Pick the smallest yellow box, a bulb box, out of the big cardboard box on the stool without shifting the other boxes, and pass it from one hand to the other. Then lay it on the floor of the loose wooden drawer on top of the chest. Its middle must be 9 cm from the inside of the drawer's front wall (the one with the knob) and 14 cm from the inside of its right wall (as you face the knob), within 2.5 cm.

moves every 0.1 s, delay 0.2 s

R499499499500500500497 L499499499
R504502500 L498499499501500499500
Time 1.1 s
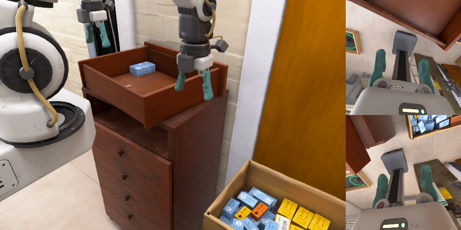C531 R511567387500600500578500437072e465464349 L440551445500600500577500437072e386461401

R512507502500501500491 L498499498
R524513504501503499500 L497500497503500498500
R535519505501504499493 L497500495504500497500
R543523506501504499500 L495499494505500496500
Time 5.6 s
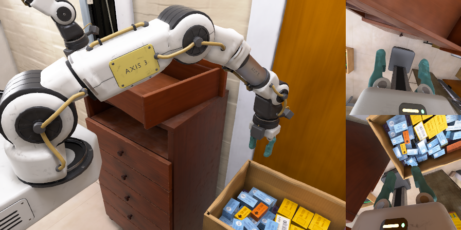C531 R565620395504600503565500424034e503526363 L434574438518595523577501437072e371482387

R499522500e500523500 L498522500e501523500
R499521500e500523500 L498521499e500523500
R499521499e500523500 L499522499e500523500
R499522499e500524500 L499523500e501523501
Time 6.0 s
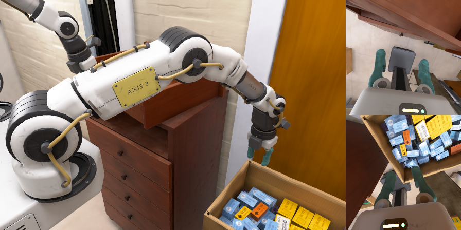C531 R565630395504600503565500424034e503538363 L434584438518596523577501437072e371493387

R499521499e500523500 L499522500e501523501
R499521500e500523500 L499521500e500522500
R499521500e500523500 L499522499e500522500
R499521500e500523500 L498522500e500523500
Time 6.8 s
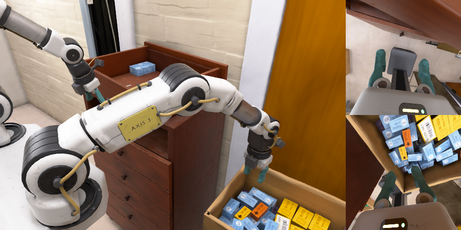C531 R565647395504600503565500424034e503553363 L434601438518596523577501437072e371509387

R499522499e500523500 L499522500e500523501
R499520499e499522500 L499520500e499523500
R499515500e499519500 L499516500e497523498
R499509500e499513500 L499510500e498517498
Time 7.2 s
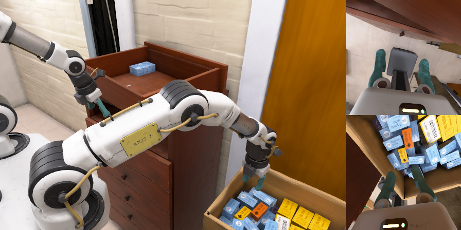C531 R565656395504600503565500424034e503562363 L434609438518595523577501437072e371518387

R499504500 L499505500e499508499
hold
hold
hold
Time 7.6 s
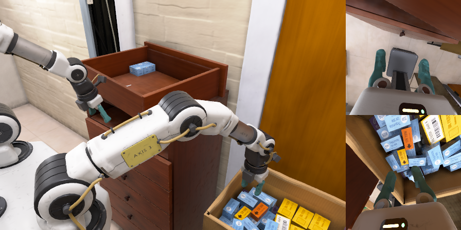C531 R565660395504600503565500424034e503568362 L434614438518595523577501437072e370524386

R499507500
R499515500
R499525499
R499529499
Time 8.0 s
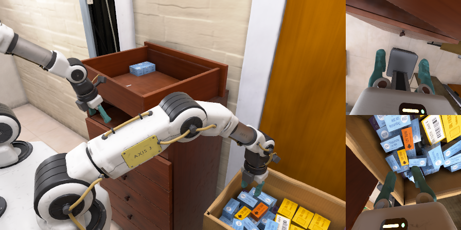C531 R565663395504600503565500424034e503570363 L434614438518596523577501437072e370524386

R499526500
R499520500
R499512500
R499507499
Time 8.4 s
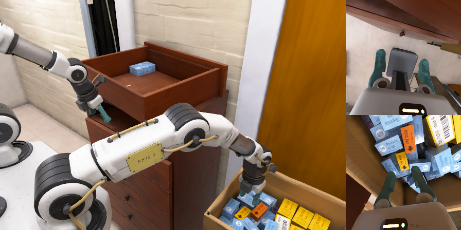C531 R565673395504600503565500424034e505576364 L434614438518596523577501437072e370524386

R499502500
hold
hold
hold
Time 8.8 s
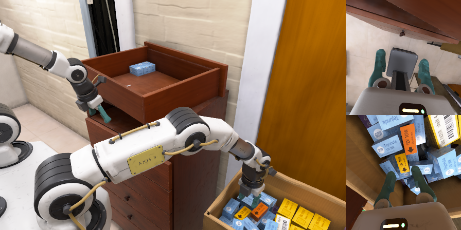C531 R565676395504600503565500424034e505578364 L434614438518596523577501437072e370524386

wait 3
R499507500
R499515500
R500524501
R500527501
R499524501
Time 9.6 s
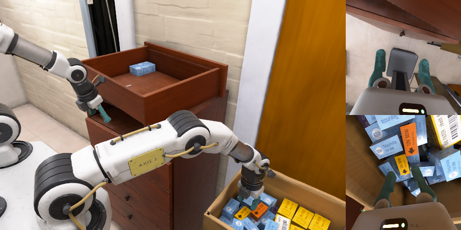C531 R565681395504600503565500424034e506583364 L434614438518596523577501437072e370524386

R499516501
R499511500
R499509500
R500505499
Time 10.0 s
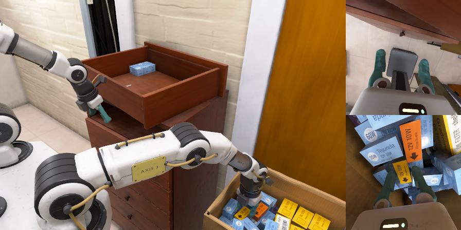C531 R565688396504600503565500424034e506589365 L434614438518596523577501437072e370524386

R501501498
R502498498
R502499497
R501498498
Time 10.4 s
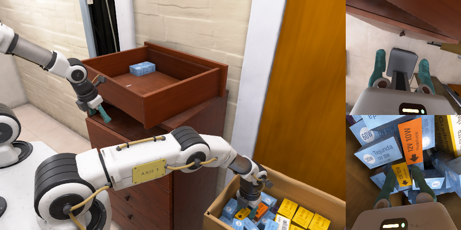C531 R565691395504600503565500424034e507592365 L434614438518596523577501437072e370524386

hold
hold
R499498500
hold
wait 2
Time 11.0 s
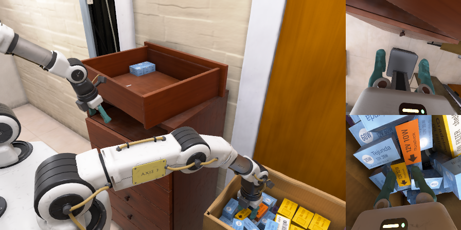C531 R566690395504600503565500424034e507592364 L434615438518596523577501437072e370524386

R498499502
R496500504
R496502503
R498504501
R499506500
R499507500
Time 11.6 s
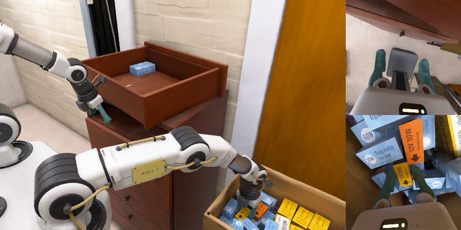C531 R565691396504600503565500424034e506593365 L434615438518596523577501437072e370524386

R499506500
R499503500
hold
hold
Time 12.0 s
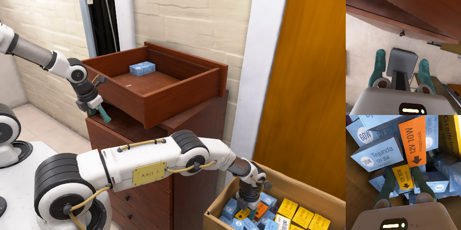C531 R565693396504600503565500424034e506595365 L434615438518596523577501437072e370524386

hold
R500499500500500500492
hold
hold
hold
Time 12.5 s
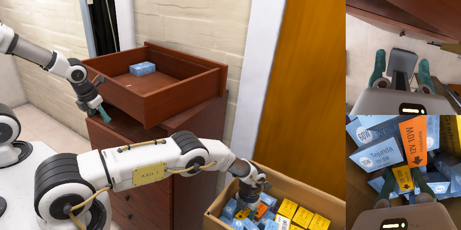C531 R565694396504600503565500424034e506596365 L434615438518596523577501437072e370524386

hold
hold
R499499500500500500495
hold
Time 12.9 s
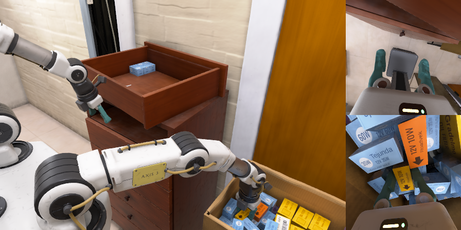C531 R565694396504600503565500424030e506596365 L434615438518596523577501437072e370524386

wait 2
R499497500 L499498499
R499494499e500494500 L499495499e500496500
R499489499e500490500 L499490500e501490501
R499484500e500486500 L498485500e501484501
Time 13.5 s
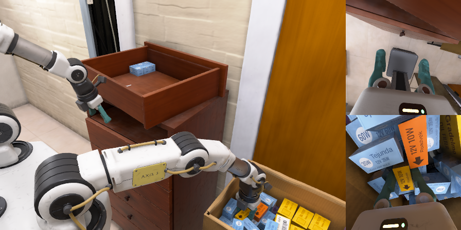C531 R565694396504600503565500424030e506596365 L434614438518596523577501437072e370524386

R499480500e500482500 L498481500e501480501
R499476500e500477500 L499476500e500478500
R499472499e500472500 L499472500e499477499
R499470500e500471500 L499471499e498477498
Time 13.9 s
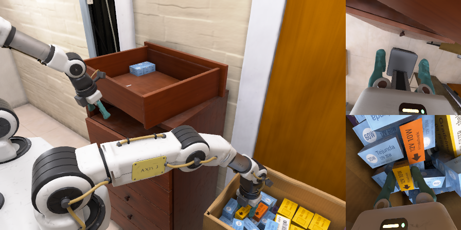C531 R565689396504600503565500424031e506591365 L434609438518595523577501437072e370519386

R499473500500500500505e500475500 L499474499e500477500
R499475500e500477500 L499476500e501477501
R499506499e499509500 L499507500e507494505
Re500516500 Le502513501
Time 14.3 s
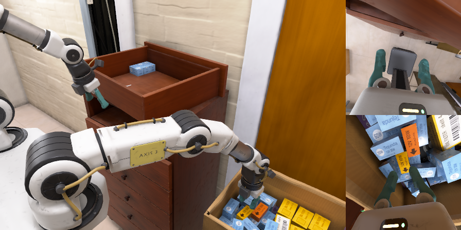C531 R565677396504600503565500424025e506578365 L434597438518595523577501437072e369508385

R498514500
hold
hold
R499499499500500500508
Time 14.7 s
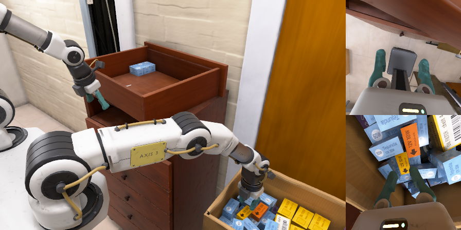C531 R565680396504600503565500424026e506582365 L434601438518596523577501437072e369512385

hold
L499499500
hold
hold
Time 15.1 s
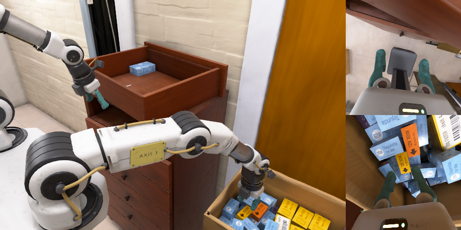C531 R565680396504600503565500424034e506582365 L434600438518596523577501437072e369511385

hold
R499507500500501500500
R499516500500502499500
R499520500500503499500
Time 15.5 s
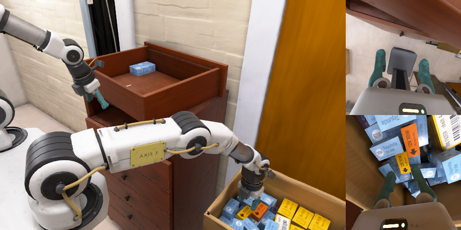C531 R565680396504600503565500424034e506583365 L434600438518595523577501437072e369511385

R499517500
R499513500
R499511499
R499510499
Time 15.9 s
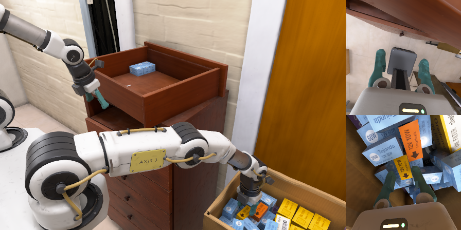C531 R565688396504600503563500422034e505591365 L434600438518596523577501437072e369511385

R499510500
R500510500
R499509500
R499505500
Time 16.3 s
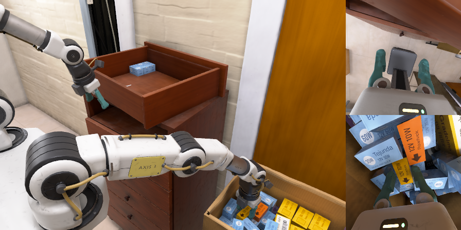C531 R565692396504600503563500422034e504596365 L434600438518596523577501437072e369511385

R499501500
hold
R499499499500501500492
hold
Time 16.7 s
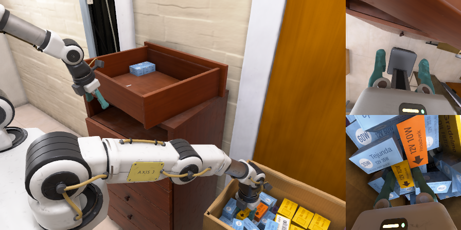C531 R565694396504600503563500422034e503601364 L434600438518596523577501437072e369511385

hold
hold
hold
hold
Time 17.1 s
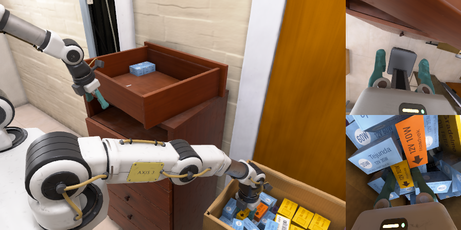C531 R565694396504600503562500422030e503601364 L434600438518596523577501437072e369511385

R499498500500500500495
hold
hold
hold
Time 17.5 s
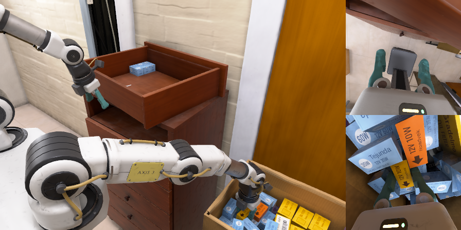C531 R565694396504600503562500422030e503601364 L434600438518596523577501437072e369511385

R499497500 L499498500
R499494500 L499494500
R499488500e501488500 L499489500e499491500
R499482499e500484499 L498483499e500482501
R499475499e500478500 L498477499e501476501
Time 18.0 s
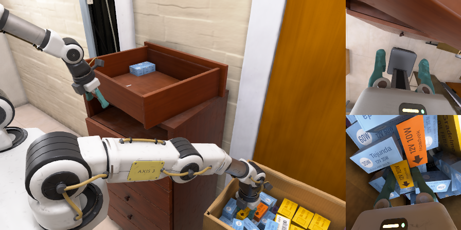C531 R565693396504600503562500422030e503600364 L434599438518595523577501437072e369511385

R499472499e502469501 L498473499e499476499
R499470500e503467502 L499472500e499477499
R499473500e501472501 L499474500e500478500
R499475500e500476500 L499476500e501478500
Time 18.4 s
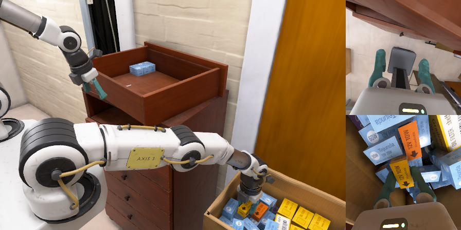C531 R565684396504600503562500422030e503591364 L434590438518596523577501437072e368504385

R499477499e500478500 L499477500e500478500
R499477499e500479500 L499478500e501478501
R499478500e499481500 L499479499e501478501
R499477500e500479500 L499478499e501478501
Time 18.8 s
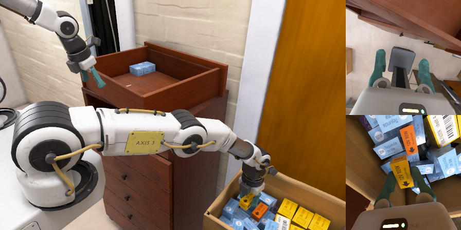C531 R565673396504600503562500422030e504578365 L434579438518595523577501437072e368493384

R498478500e500479500 L498478500e501478501
R499476500e500477500 L498477500e500477501
R499478500e499480500 L498478500e501477501
R499477500e500479500 L499478499e501478501
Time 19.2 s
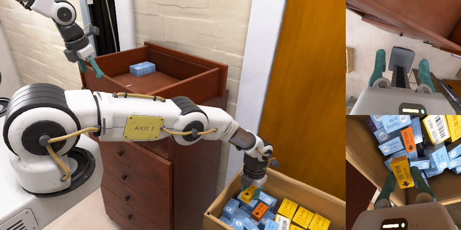C531 R565666396504600503562500422030e504572365 L434572438518596523577501437072e368487384

R498477499e500478500 L499478500e501478500
R499477499e500478500 L499478499e501478501
R499478499e499481500 L499478500e501478501
R499477500e499479500 L499477500e501478501
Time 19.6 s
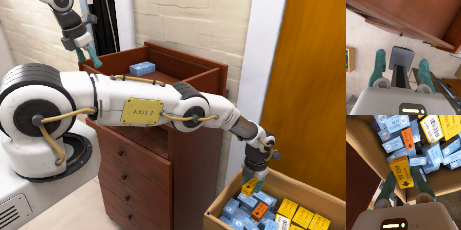C531 R565656396504600503562500422030e504561364 L434562438518596523577501437072e368476384

R499478500e499480500 L498479500e501478501
R499477500e500479500 L498478499e501478500
R498480499e499483499 L498480499e502478501
R499483499e496490498 L499484500e504477503
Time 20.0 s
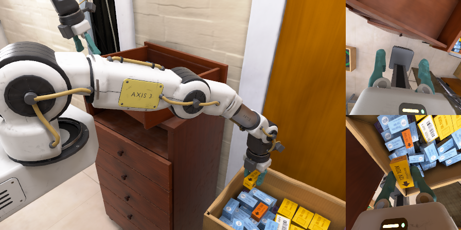C531 R565648396504600503562500422030e504553365 L434554438518596523577501437072e368467384

R499489500e496497499 L499491500e504484504
hold
R499498500
hold
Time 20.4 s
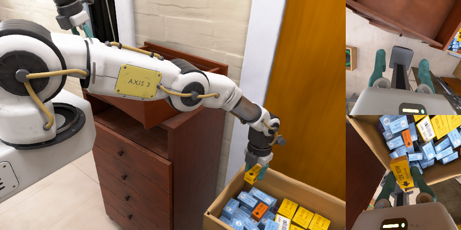C531 R565643396504600503562500422030e503550364 L434550438518596523577501437072e369461385

hold
hold
R495489501501500501500
R490477502503500502500 L499499499
R484462504504500503500 L504498499498501497500
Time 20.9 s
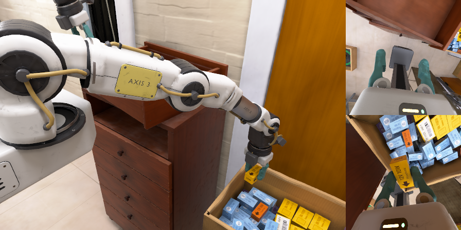C531 R565643396504600503562500422030e504548364 L434550438518595523577501437072e369461385

R478452504505500505500 L510498498497501494496
R476445505505500506500 L516498498495501492500
R475442505506500506500 L518498498494502491494
R475442506506500506500 L519498498494502491500
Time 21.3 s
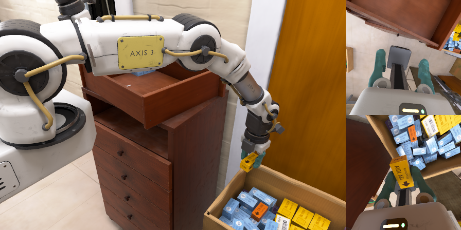C531 R558626398499599510562508422030e507522364 L438549437524595519577494436072e370461387

R474443507506500507500 L519498498494502490500
R472444508506500507500 L519498498494502490500
R470445509507500507500 L520497498494502490495
R467446512507500508500 L519498498494502490500
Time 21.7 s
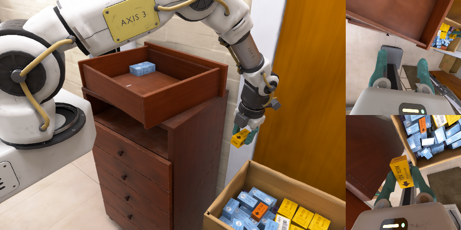C531 R550607400493598517561518423030e504506360 L445549437534593511574481435066e372461390

R465449515508500509500 L519497497494502490500
R463452518508500509500 L519498497494502490500
R460455520509500509500 L520497498494502490496
R457458522509500509500 L520497498494501490500
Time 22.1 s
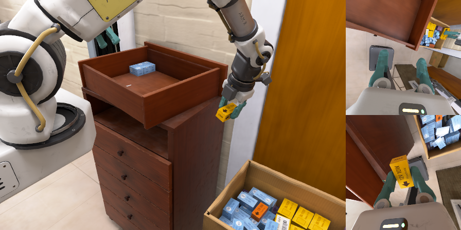C531 R536585406483594528558533425030e496487353 L454549436547588501568465436061e377461394

R454462524510500510500 L519497498494501490497
R452466526510500510500 L519497497494502490500
R451469528511500510500 L519498497494502490500
R451471530511500510500 L519498497494502490500
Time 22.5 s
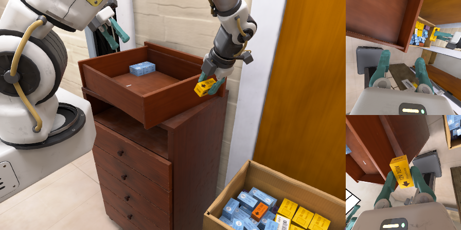C531 R519571416473588540553548430030e488478350 L462548435558581493562451438054e382461397

R451472530511500510500 L519497498494502490496
R452474529510500510500 L519497498494502491500
R455476526509501509500 L520497497494502491500
R464480521508501507500 L521500496495501491500
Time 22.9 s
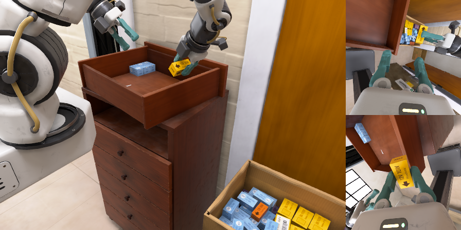C531 R501560427463577551546563438030e483474349 L470548434567573485553439441050e388462401

R475486514506500505500 L522504496496501492500
R487492507 L522511495497501495500
R495496503 L522515494498501497497
L519516494
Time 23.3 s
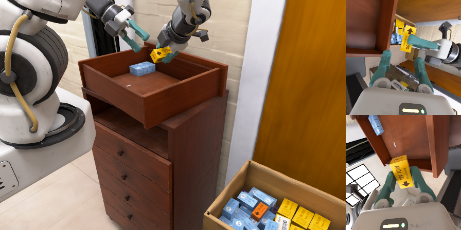C531 R490555434458571557541571443030e481472348 L478549433573566480547431444050e393464404

L515513494500500500497
R498499499 L508507496501499500497
hold
L498499499500500500500
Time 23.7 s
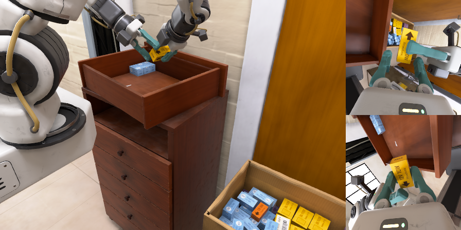C531 R490555434458570557541571443030e481472348 L486555431574565479546430445047e401467407

hold
L499500500
hold
hold
